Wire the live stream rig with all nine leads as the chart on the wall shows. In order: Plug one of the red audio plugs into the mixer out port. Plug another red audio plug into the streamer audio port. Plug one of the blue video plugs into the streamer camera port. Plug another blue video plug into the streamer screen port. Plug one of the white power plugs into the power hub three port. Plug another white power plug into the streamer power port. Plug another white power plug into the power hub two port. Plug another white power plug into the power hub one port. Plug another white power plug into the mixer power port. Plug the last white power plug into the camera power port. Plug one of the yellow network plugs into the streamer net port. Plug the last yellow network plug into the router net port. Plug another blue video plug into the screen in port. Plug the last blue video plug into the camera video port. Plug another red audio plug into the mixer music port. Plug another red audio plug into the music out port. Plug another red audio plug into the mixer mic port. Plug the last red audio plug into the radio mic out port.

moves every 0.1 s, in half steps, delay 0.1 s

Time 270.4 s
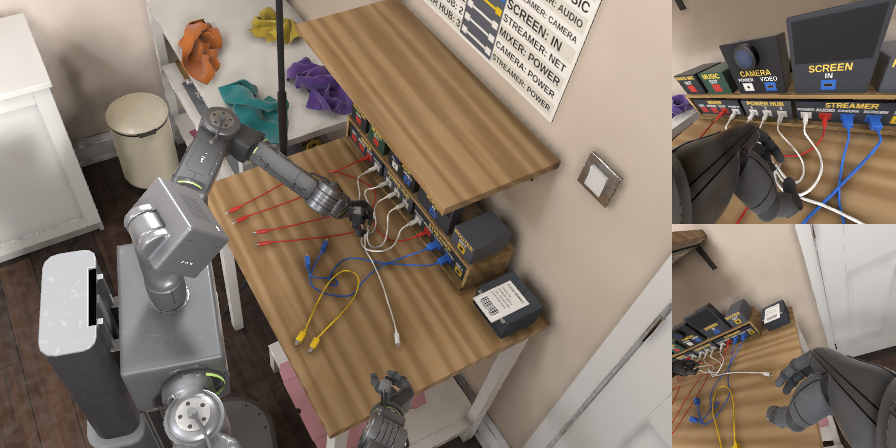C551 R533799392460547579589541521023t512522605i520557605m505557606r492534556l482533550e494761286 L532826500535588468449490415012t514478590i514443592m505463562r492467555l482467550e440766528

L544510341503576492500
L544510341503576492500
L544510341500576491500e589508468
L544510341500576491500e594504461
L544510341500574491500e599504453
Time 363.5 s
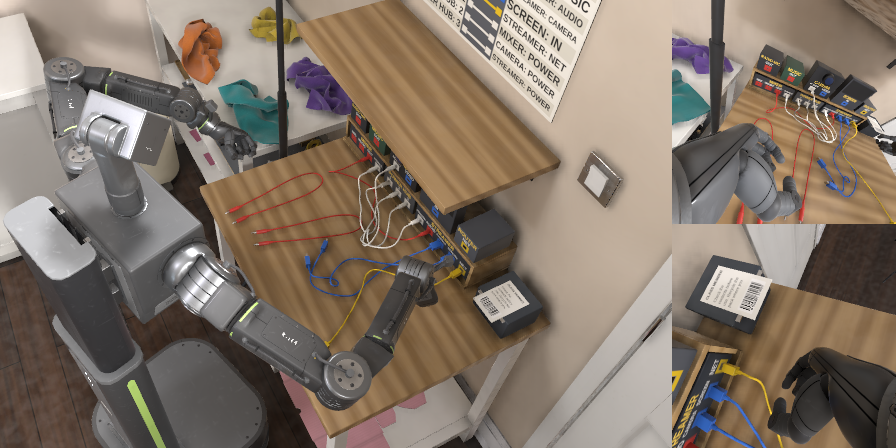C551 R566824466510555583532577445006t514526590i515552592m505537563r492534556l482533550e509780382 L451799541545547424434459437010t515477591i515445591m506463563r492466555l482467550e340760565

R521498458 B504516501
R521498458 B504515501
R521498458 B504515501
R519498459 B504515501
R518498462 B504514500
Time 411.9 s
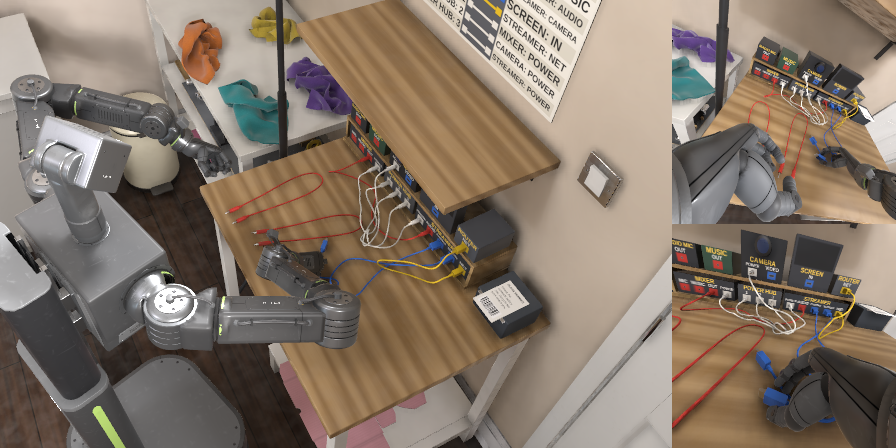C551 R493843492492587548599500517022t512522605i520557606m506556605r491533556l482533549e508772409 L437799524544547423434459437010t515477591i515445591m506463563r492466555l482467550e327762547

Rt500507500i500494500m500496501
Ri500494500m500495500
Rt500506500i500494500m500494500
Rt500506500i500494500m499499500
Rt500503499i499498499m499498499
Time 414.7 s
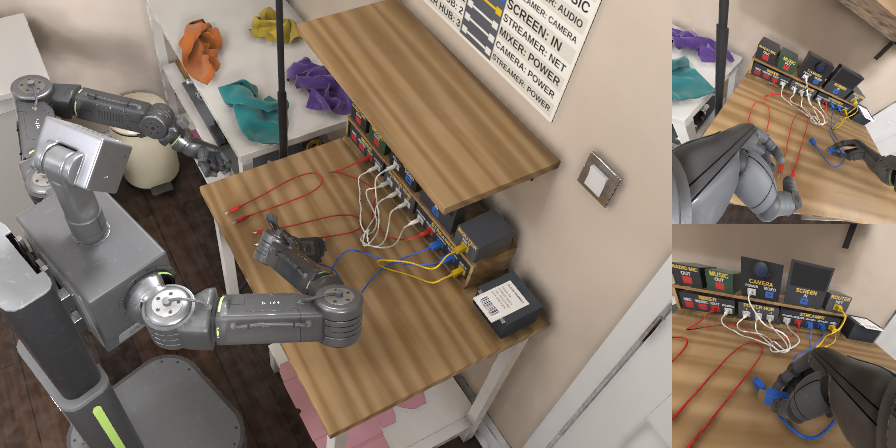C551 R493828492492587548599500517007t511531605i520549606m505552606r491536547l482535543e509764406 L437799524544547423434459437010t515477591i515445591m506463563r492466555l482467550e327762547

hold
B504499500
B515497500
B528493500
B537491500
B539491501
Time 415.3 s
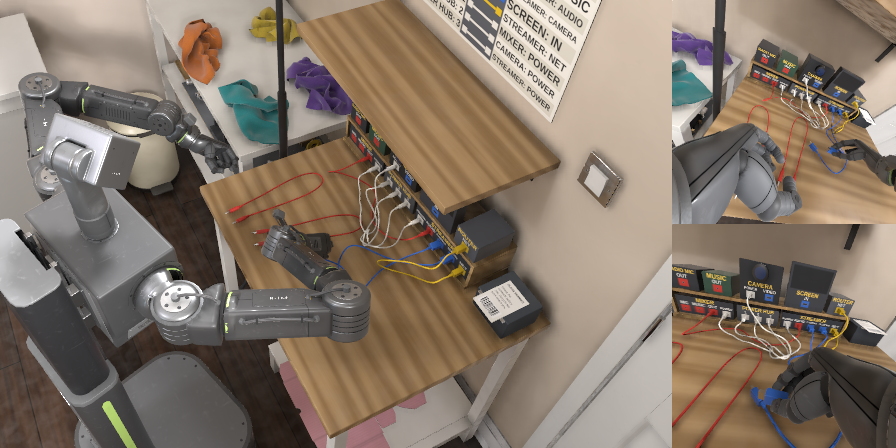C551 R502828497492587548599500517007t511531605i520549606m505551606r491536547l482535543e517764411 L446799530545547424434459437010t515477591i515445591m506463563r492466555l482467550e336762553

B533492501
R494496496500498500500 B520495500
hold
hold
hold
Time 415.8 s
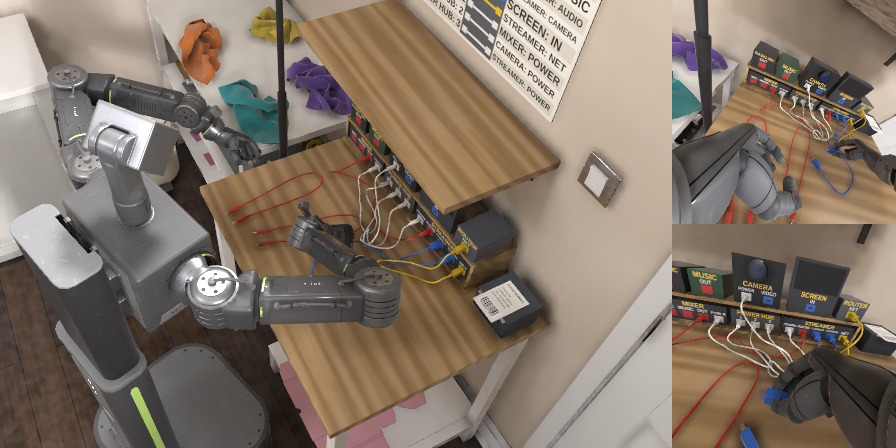C551 R510828502491587548598500517007t511531605i520549606m505551606r491536547l482535543e526764416 L454799534544547424434459437010t515477591i515445591m506463563r492466555l482467550e343762558

hold
hold
hold
hold
hold
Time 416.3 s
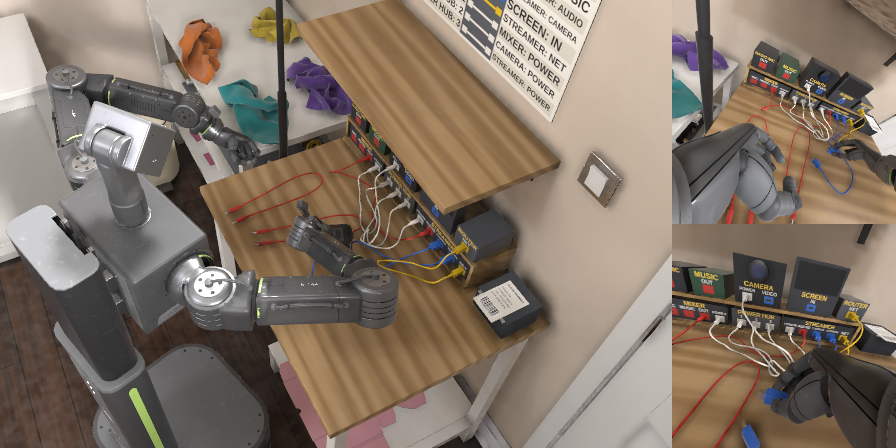C551 R510828502491588547598500518007t511531605i520549606m505551606r491536547l482535543e526764416 L454799535544547423434459437010t515477591i515445591m506463563r492466555l482467550e344762558

R504498498499502503500
R509496500497506508500
R520494500496514517500
R528490499495520524500
R534488498494526531500
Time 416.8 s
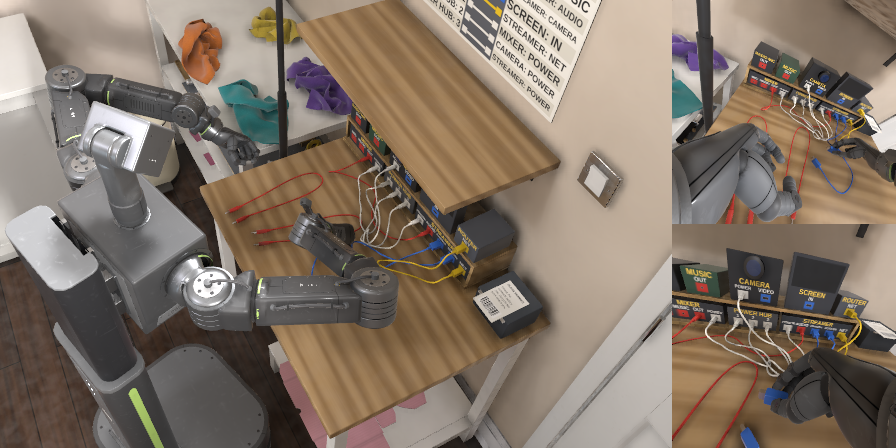C551 R512828502488588546599508512007t512531605i520549606m505551606r491536547l482535543e526763415 L454799535544547424434459437010t515477591i515445591m506463563r492466555l482467550e344762558

R539486500494528535500
R541486500494530537500
R542486501497532538500
R542486501497532538500
R543486499499532538500
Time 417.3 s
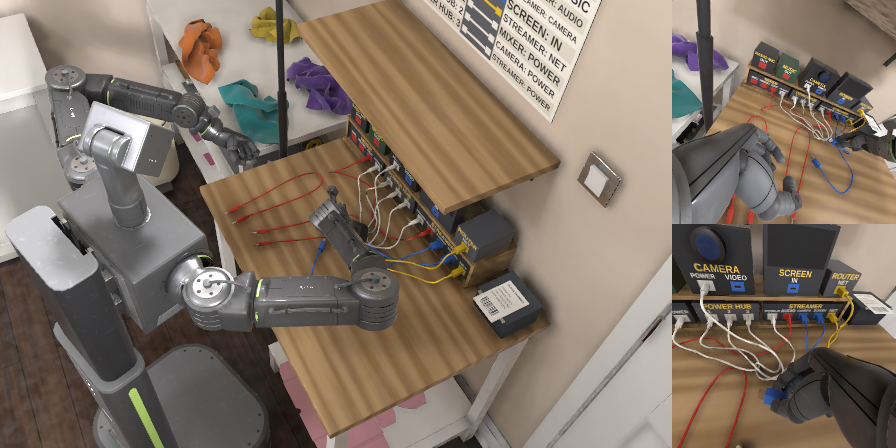C551 R520825503476585547594532491007t512531605i520549606m505551606r491536547l482535543e526761413 L454799535544547424434459437010t515477591i515445591m506463563r492466555l482467550e344762558

R541486500501532537500e499492494
R540488498503532536500
R540488498505532537500
R540486498505532537500
R540488498507532536500
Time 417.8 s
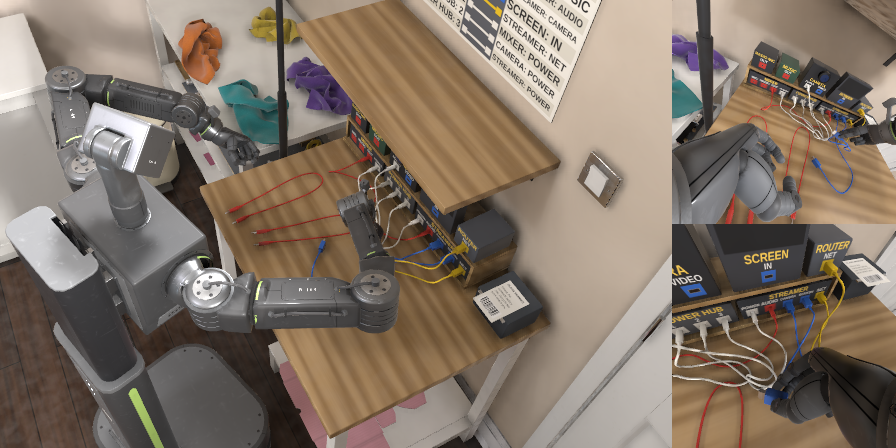C551 R528823503466577554579555473007t512531605i520549606m505551606r491536547l482535543e526761411 L454799535544547424434459437010t515477591i515445591m506463563r492466555l482467550e344763558

R540488498507532536500
R539488499509532535500
R538490497511532535500
R538490497513532534500
R538490497514534533500
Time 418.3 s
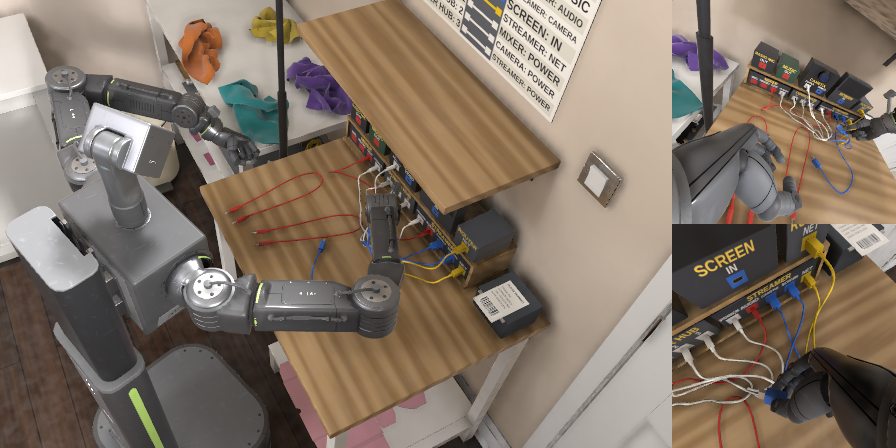C551 R536821503462564566557573462007t512531605i520549606m505551606r491536547l482535543e526763410 L454799535544547424434459437010t515477591i515445591m506463563r492466555l482467550e344763558

R538490497514534533500
R537490495516534532500
R535490496518534531500e500510489
R535490496520534531500
R536490497520534531500
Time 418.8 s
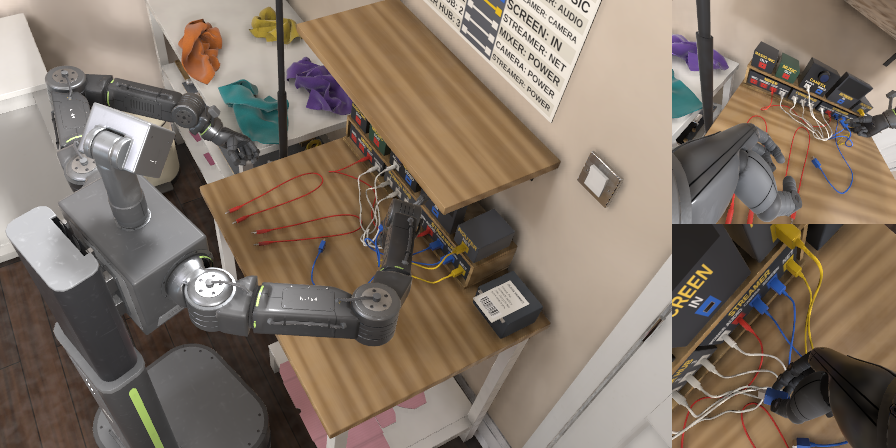C551 R543818504466548581530587460007t512531605i520549606m505551606r491536547l482535543e525765407 L454799535544547424434459437010t515477591i515445591m506463563r492466555l482467550e344762558

R536490497522536530500
R536490497522536530500
R533490496524536529500
R533490496525534526500
R532492497525534526500
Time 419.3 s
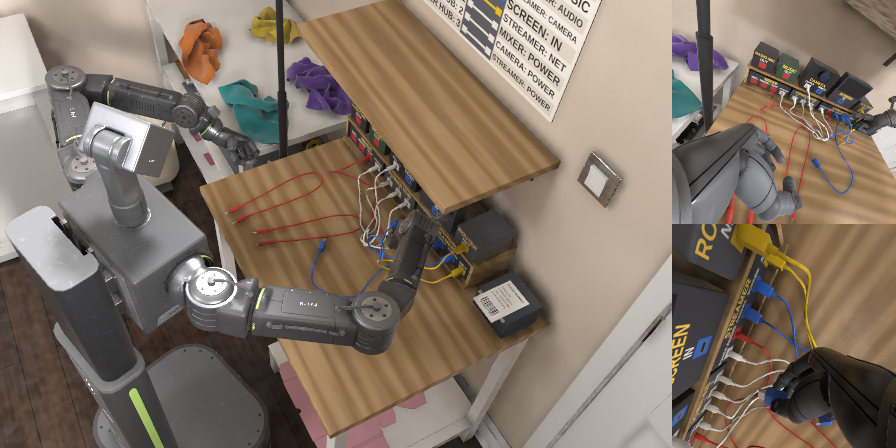C551 R550816504479530593503595470007t512531605i520549606m505551606r491536547l482535543e525768404 L454799535544547424434459437010t515477591i515445591m506463563r492466555l482467550e344762558

R532492499526534524500
R533494501525532522500
R538498507521528517500
R545504513516522513500
R551508522510514509500
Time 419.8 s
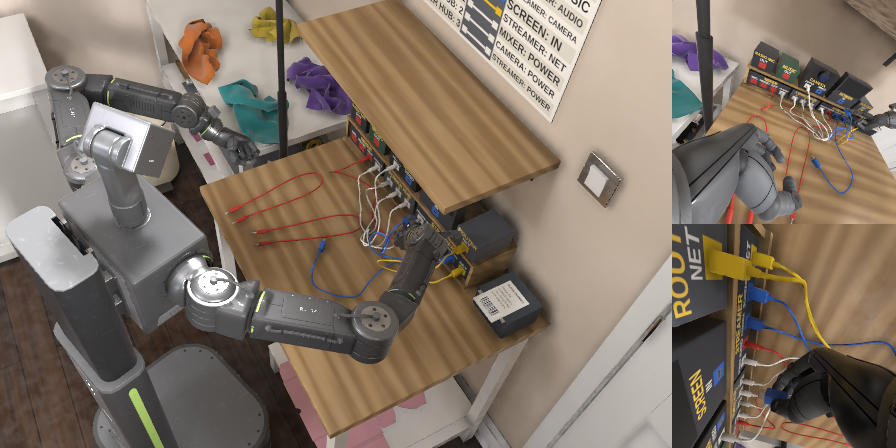C551 R558815505496514599484598486007t512531605i520549606m505551606r491536547l482535543e524772402 L454799535544547424434459437010t515477591i515445591m506463563r492466555l482467550e344762558

R553512527
R543512525
R532508519
R517504510
hold
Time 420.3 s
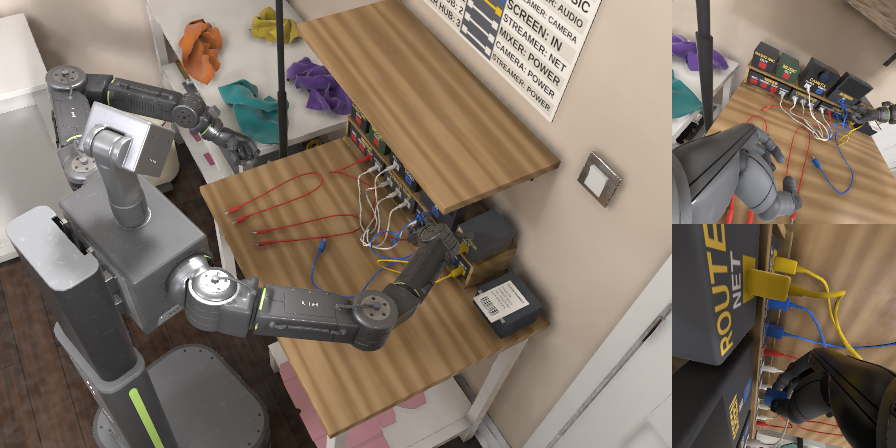C551 R567817510498511599482598489007t512531605i520549606m505551606r491536547l482535543e525775411 L454799535544547424434459437010t515477591i515445591m506463563r492466555l482467550e344762558

hold
hold
hold
R504500500500500491500t501517494i498490497
R508500503502500484500t501518493i498489496m500492496
R511500504
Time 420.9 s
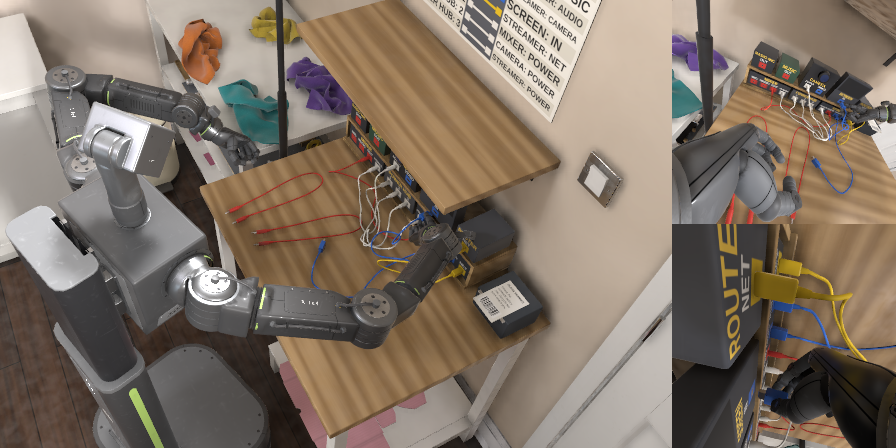C551 R568817510499511599485598489007t511531605i520549606m505551606r491536547l482535543e525776411 L454799535544547424434459437010t515477591i515445591m506463563r492466555l482467550e344762558

R508500503t502518493
R506500504
R505498502
R505498502
R505498502
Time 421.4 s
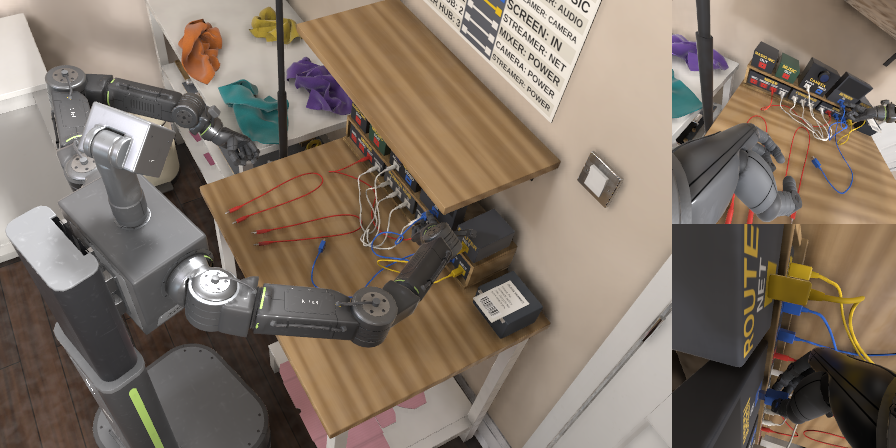C551 R569818511499511599489599489007t511531604i520549606m505551605r491536547l482535543e525776413 L454799535544547424434459437010t515477591i515445591m506463563r492466555l482467550e344762558

hold
hold
Rt504518493
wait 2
R501498502503500501500t506528486i497485493m500487494r500500501
R501498502505502502500t508539475i496478489m499480490
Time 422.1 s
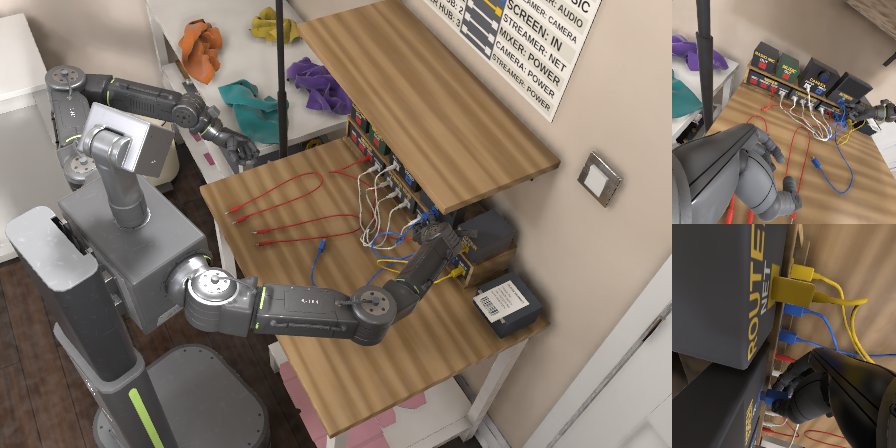C551 R570818511499511599489599489007t510531604i520549606m505551605r491536547l482535543e524776413 L454799535544547424434459437010t515477591i515445591m506463563r492466555l482467550e344762558

R501498502508502503500t509540474i496477488m499480489
R501498502508500503500m498479489
R502496504506500504500r500501499
R504496505502500506500
R508494508
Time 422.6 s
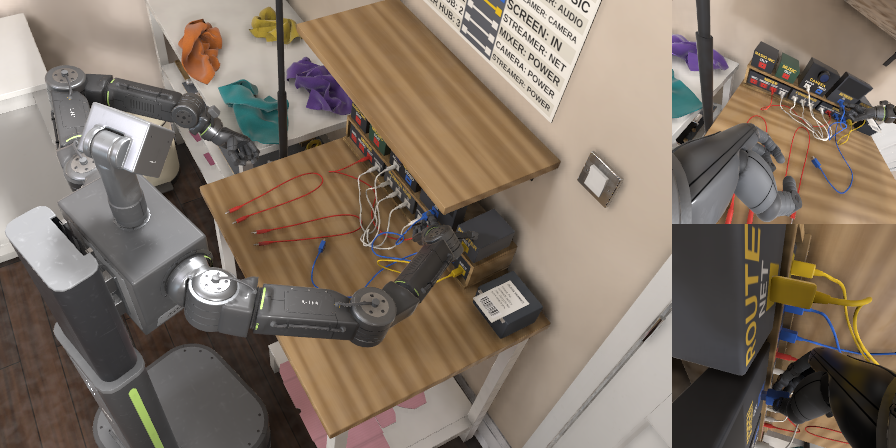C551 R570818511499507600486599493005t510532604i520549606m505552605r491536547l482535543e524778414 L454799535544547424434459437010t515477591i515445591m506463563r492466555l482467550e344762558

R508494509498500505500
R511494510498502505500 L500500500
R511494510498502505500
R512494508
R512492508
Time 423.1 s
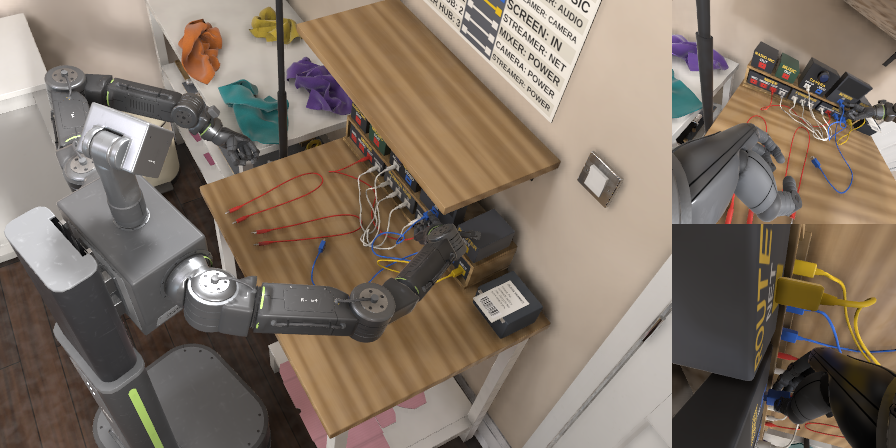C551 R571818512499509600482598491005t508533603i520548606m505552606r491536547l482535543e524778417 L454799534544547424434459437010t515477591i515445591m506463563r492466555l482467550e344762558

R510492509t513538475m499478487
R506494508
hold
R506496508
hold
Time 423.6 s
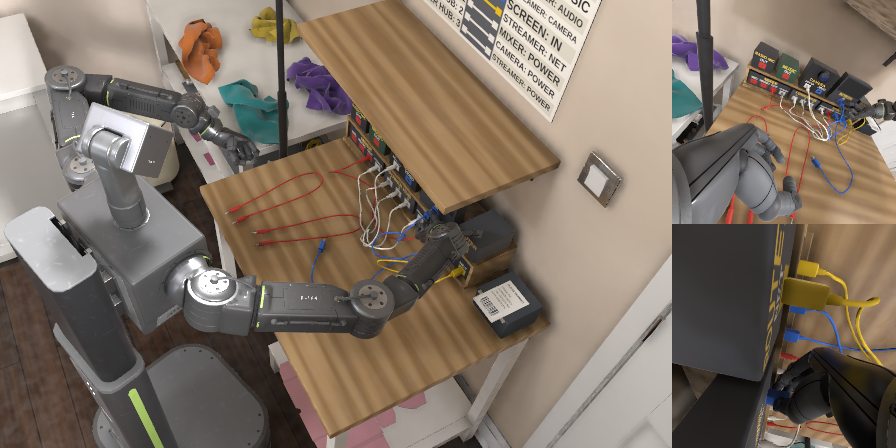C551 R572817512499509600481598491005t509532604i520549606m505552605r491536547l482535543e524777418 L454799534545547424434459437010t515477591i515445591m506463563r492466555l482467550e344762558

R507496506
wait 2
R503496503t511534480i496480490m499482491e502492504
R499496503t511527487i497484493m499486494
R498496501t510522490i497486494m499488495
R496496500t510519493i498488496m500490496
